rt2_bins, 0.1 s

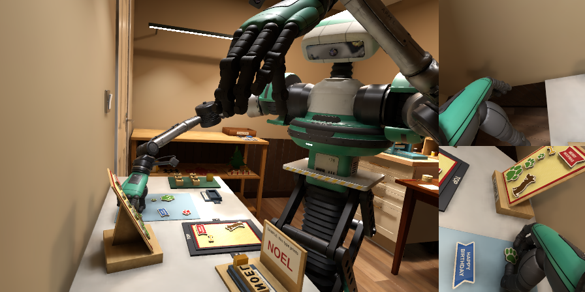R 521 -359 1, 0 0 -100, 79 61 0, 20, tips 16 22 106, 17 72 108, 6 43 75, -10 40 66, -22 39 60. L 632 150 379, 0 -1 -100, -100 0 0, 96, tips 15 12 123, 21 -106 124, 4 -106 125, -13 -107 122, -28 -104 102. Base. Camera 897 356 382, -70 -70 -17, -71 70 8

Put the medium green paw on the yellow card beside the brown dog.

0 128 128 128 128 128 128 219 128 130 128 128 126 128 128 128 128 128 128 128 128 128 128 128 128 128 128 128 128 0 128 128 128 128 128 128 128 128 128 128 128 128 128 128 128 128 128 128
